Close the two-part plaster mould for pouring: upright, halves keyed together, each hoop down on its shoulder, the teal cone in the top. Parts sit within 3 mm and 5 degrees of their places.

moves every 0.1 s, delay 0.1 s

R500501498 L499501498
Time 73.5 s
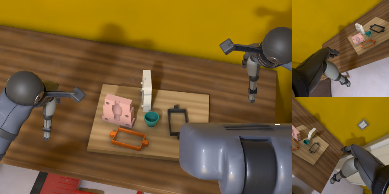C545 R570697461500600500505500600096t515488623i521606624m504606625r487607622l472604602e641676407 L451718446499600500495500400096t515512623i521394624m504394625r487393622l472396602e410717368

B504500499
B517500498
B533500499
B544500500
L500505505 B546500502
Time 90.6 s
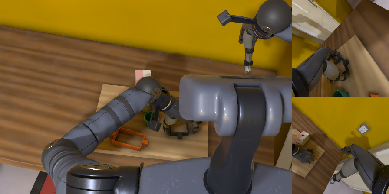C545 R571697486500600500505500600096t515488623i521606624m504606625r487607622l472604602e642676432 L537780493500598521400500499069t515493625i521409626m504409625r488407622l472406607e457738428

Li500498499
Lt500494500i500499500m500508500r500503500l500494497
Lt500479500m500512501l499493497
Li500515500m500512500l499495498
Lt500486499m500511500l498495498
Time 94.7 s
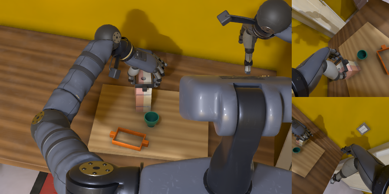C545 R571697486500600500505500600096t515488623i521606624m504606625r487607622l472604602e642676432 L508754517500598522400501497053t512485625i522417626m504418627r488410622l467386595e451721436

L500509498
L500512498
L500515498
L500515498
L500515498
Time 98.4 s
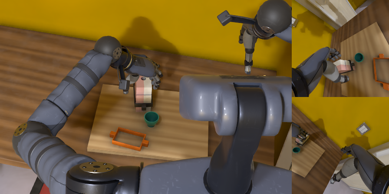C545 R572697486500600500505500600096t515488623i521606624m504606625r487607622l472604602e642676432 L506752508492597521406500465075t517498624i521408625m504408625r488410622l467386595e441724429

L492508471499471499500
L493510471499470500500
L492511471499470500500
L492514472499471500500
L493515474499473500500
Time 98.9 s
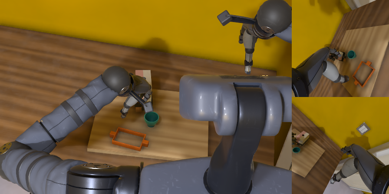C545 R572697486500600500505500600096t515488623i521606624m504606625r487607622l472604602e642676432 L501757492483598513439501421075t517498624i521408625m504408625r488410622l467386595e433729418

L495518479499479500500
L496521484500485500500
L497519490500491500500
L499515495499496500500
L500511498
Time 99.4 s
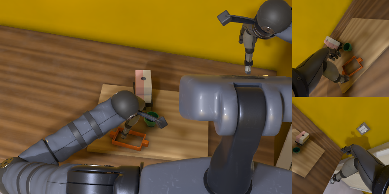C545 R572697486500600500505500600096t515488623i521606624m504606625r487607622l472604602e642676432 L499766484481598507466500406075t517498624i521408625m504408625r488410622l467386595e433736411

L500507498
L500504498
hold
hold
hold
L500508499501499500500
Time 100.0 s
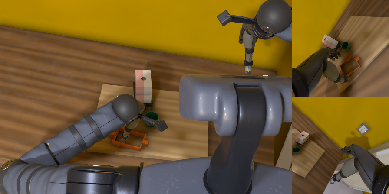C545 R572697486500600500505500600096t515488623i521606624m504606625r487607622l472604602e642676432 L499769484481598507466500406075t517498624i521408625m504408625r488410622l467386595e434737411

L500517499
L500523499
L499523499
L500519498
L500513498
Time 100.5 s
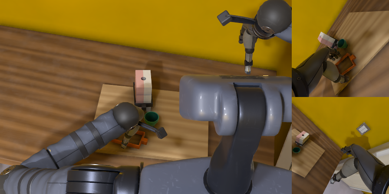C545 R572697486500600500505500600096t515488623i521606624m504606625r487607622l472604602e642676432 L498777484481598507467500406075t517498624i521408625m504408625r488410622l467386595e434740408

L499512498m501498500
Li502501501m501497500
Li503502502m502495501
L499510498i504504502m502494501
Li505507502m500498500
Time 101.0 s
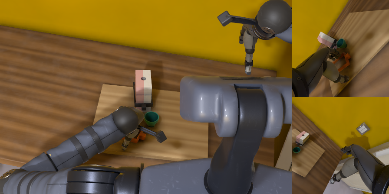C545 R572697486500600500505500600096t515488623i521606624m504606625r487607622l472604602e642676432 L499778484482598510467503406077t517498624i520405625m504407625r488410622l467386595e434741407

Li503509501m499501500
L500500498i499503499m499503499
L500492498i496498498m499503500
L500483499i494493497
L500478500i496495499
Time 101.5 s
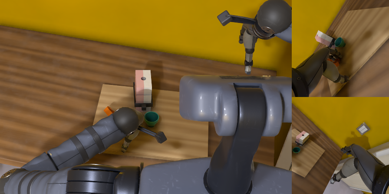C545 R572697486500600500505500600096t515488623i521606624m504606625r487607622l472604602e642676432 L499779484481598507467501406074t516498624i523412626m504407625r488410622l467386595e434741407

L500479499i500498500
L500484498i502501501
L500489499
L500495499
L500497499
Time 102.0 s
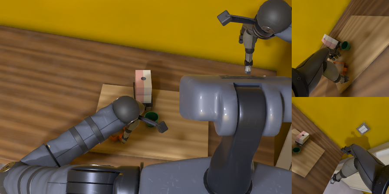C545 R572697486500600500505500600096t515488623i521606624m504606625r487607622l472604602e642676432 L499769484481598507467500406076t516498624i521408625m504408625r488410622l467386595e434738410

hold
hold
hold
L497499501500506500500
L493498503499512499500e491488503
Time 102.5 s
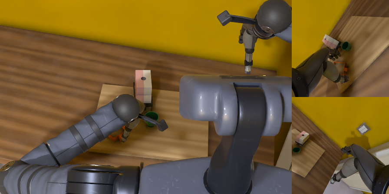C545 R572697486500600500505500600096t515488623i521606624m504606625r487607622l472604602e642676432 L499768484481598507467500406075t516498624i521408625m504408625r488410622l467386595e434738410

L489498506499519499500e485483501
L487498507499524498500
L485496508498526497500
L485496508498525498500
L488498507499521498500
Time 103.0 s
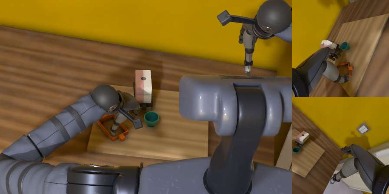C545 R571697486500600500505500600096t515488623i521606624m504606625r487607622l472604602e642676432 L493767488486598511435499424075t516498624i521408625m504408625r488410622l467386595e425729408

L491500506499517498500
L493502504499512499500
L495504502499508499500
L498505500500504500500
L499504499500502500500
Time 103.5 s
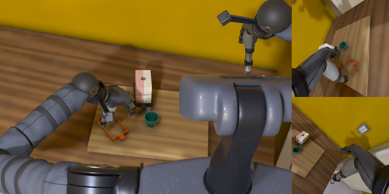C545 R572697486500600500505500600096t515488623i521606624m504606625r487607622l472604602e642676432 L489767491492599512416500446075t516498624i521408625m504408625r488410622l467386595e423725409

L500504498
L500502498
hold
hold
L500509498
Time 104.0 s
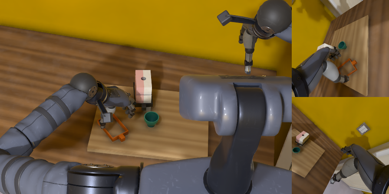C545 R572697486500600500505500600096t515488623i521606624m504606625r487607622l472604602e642676432 L489768491492599512415500447075t516498624i521408625m504408625r488410622l467386595e423725409

L500518497500499500500
L500523497
L500523499
L500519499
L500513498501500500500
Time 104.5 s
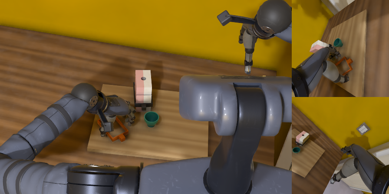C545 R571697486500600500505500600096t515488623i521606624m504606625r487607622l472604602e642676432 L489778491492599511415500447075t516498624i521408625m504408625r488410622l467386595e424728408

L500507498
hold
hold
Lt499491500i500507500m500506500l502503502
Lt499480500i500515500m500512500l504508506
Lt499481500i500514500m500512500l502509507
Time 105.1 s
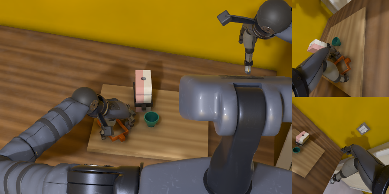C545 R572697486500600500505500600096t515488623i521606624m504606625r487607622l472604602e642676432 L489780491492599512415500447068t516494624i521411625m504411625r488410622l468389597e424729407

Li500512500m500511500l501510506
Lt500485499i500512500m500511500l501509505
Lt500477497m500511499
Lt499474497l501506503
Lt498474496l501507503
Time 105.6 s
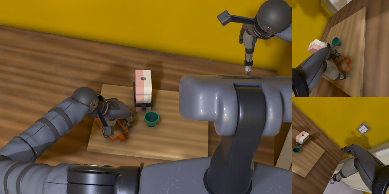C545 R572697486500600500505500600096t515488623i521606624m504606625r487607622l472604602e642676432 L489780491492599512415500447053t515487625i521419626m504419627r488410622l471402606e424729407

hold
hold
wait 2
L500502499
hold
hold
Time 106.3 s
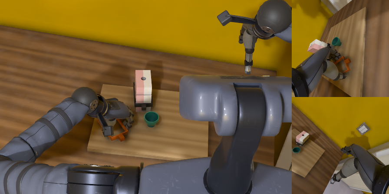C545 R572697486500600500505500600096t515488623i521606624m504606625r487607622l472604602e642676432 L489780491492599512415500447052t512486625i521419626m504418627r488410622l472408608e424729407

L500489500
L502476502500501500500
L506462508500504500500
L510456513500508501500
L516456521500512500500
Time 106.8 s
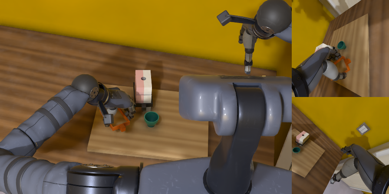C545 R571697486500600500505500600096t515488623i521606624m504606625r487607622l472604602e642676432 L490768494493599512413500450053t512486625i521418626m504418627r488410622l472408608e424727410

L520461528500516500500
L523465534500518500500
L525469536500519500500
L526476535500520500500
L524485532501518500500
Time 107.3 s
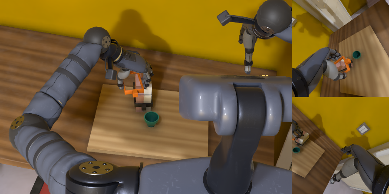C545 R571697486500600500505500600096t515488623i521606624m504606625r487607622l472604602e642676432 L502749512497599513402500480052t512486625i521418626m504418627r488410622l472408608e440719431

L517501522501513500500
L510514512500508500500
L504516504500504500500
L501510500
L499506498
